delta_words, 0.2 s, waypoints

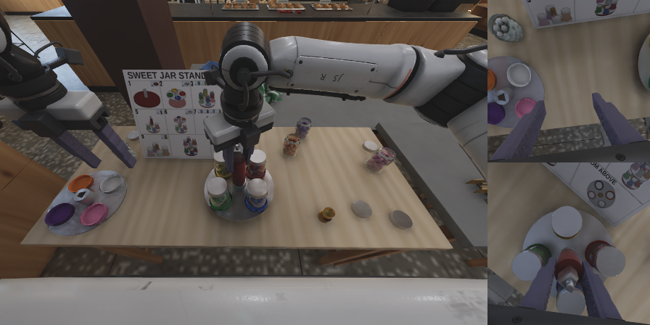R -16 343 259, -6 99 10, 85 0 52, 39. L -315 308 237, 0 100 0, 100 0 0, 76. Base. Head 0 53. Camera 496, 0 80 61, 100 0 0

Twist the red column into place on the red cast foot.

R away 1 open 15 L right 0 B500500500
